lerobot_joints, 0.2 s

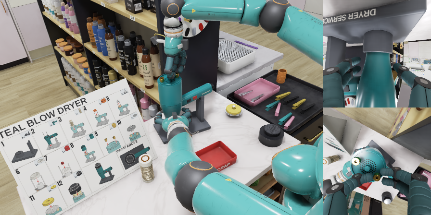R joints 93 65 -68 70 -84 97 -65, 560 -335 248, 2 0 -100, 3 -100 0, 15, tips 0 -17 130, 12 14 130, -12 16 131. L joints 90 -4 -101 42 -42 -9 51, 571 -312 85, 50 -80 -34, 85 53 1, 74, tips 0 46 145, 12 -45 146, -12 -46 147. Torso joints 479. Base. Camera 197 410 735, 40 -69 -60, -89 -45 -8
{"right_j1.pos": 92.6, "right_j2.pos": 64.9, "right_j3.pos": -68.2, "right_j4.pos": 70.4, "right_j5.pos": -84.5, "right_j6.pos": 96.8, "right_j7.pos": -65.1, "right_grip.pos": 12, "right_thumb_x.pos": 0.0, "right_thumb_y.pos": -17.2, "right_thumb_z.pos": 129.8, "right_index_x.pos": 11.5, "right_index_y.pos": 14.2, "right_index_z.pos": 129.7, "right_middle_x.pos": -11.5, "right_middle_y.pos": 16.4, "right_middle_z.pos": 131.1, "left_j1.pos": 89.5, "left_j2.pos": -4.1, "left_j3.pos": -100.7, "left_j4.pos": 41.7, "left_j5.pos": -41.7, "left_j6.pos": -8.7, "left_j7.pos": 51.1, "left_grip.pos": 59, "left_thumb_x.pos": 0.0, "left_thumb_y.pos": 45.9, "left_thumb_z.pos": 145.2, "left_index_x.pos": 11.5, "left_index_y.pos": -44.7, "left_index_z.pos": 146.4, "left_middle_x.pos": -11.5, "left_middle_y.pos": -45.6, "left_middle_z.pos": 146.8, "t1.pos": 479.2, "forward.pos": 0.0, "left.pos": 0.0, "turn_left.pos": 0.0}

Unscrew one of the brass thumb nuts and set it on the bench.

{"right_j1.pos": 93.4, "right_j2.pos": 65.4, "right_j3.pos": -69.4, "right_j4.pos": 70.5, "right_j5.pos": -83.8, "right_j6.pos": 96.3, "right_j7.pos": -35.4, "right_grip.pos": 12, "right_thumb_x.pos": 0.0, "right_thumb_y.pos": -16.8, "right_thumb_z.pos": 129.8, "right_index_x.pos": 11.5, "right_index_y.pos": 14.5, "right_index_z.pos": 129.8, "right_middle_x.pos": -11.5, "right_middle_y.pos": 15.9, "right_middle_z.pos": 130.5, "left_j1.pos": 89.8, "left_j2.pos": -3.9, "left_j3.pos": -101.1, "left_j4.pos": 42.0, "left_j5.pos": -41.2, "left_j6.pos": -9.0, "left_j7.pos": 51.1, "left_grip.pos": 59, "left_thumb_x.pos": 0.0, "left_thumb_y.pos": 46.1, "left_thumb_z.pos": 145.2, "left_index_x.pos": 11.5, "left_index_y.pos": -45.3, "left_index_z.pos": 146.4, "left_middle_x.pos": -11.5, "left_middle_y.pos": -46.0, "left_middle_z.pos": 146.8, "t1.pos": 478.8, "forward.pos": -0.2, "left.pos": -0.1, "turn_left.pos": 0.0}
